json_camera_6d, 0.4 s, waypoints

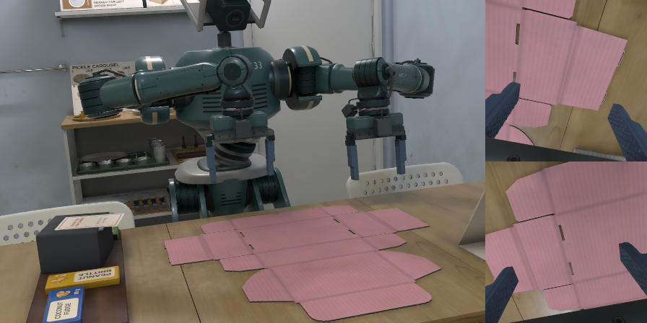R -2 22 1142, 6 98 21, 97 -11 21, 110. L 288 21 1178, 9 99 9, 97 -11 22, 96. Base. Camera 398, -6 -98 -21
{"right": {"position": [-0.002, 0.022, 1.142], "rotation": [-0.228, -0.191, 0.955, 0.972, -0.108, 0.210], "gripper": 0.110}, "left": {"position": [0.288, 0.021, 1.178], "rotation": [-0.226, -0.069, 0.972, 0.970, -0.110, 0.218], "gripper": 0.096}, "base": [0.000, 0.000, 0.000]}

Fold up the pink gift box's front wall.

{"right": {"position": [-0.002, 0.022, 1.142], "rotation": [-0.228, -0.191, 0.955, 0.972, -0.109, 0.210], "gripper": 0.110}, "left": {"position": [0.231, 0.059, 1.141], "rotation": [-0.219, 0.031, 0.975, 0.970, -0.105, 0.221], "gripper": 0.096}, "base": [0.000, 0.000, 0.000]}
